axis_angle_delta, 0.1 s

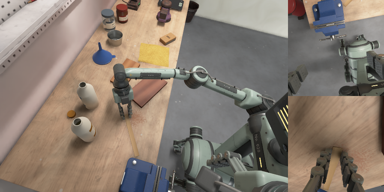R 693 -46 22, -18 31 -93, -86 -51 0, 20. L 435 207 360, 0 0 -100, 0 -100 0, 116. Camera 605 206 695, 4 -49 -87, -97 -23 9

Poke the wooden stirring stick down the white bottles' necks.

right position: -0.1 0.0 0.7; gripper: 0.0
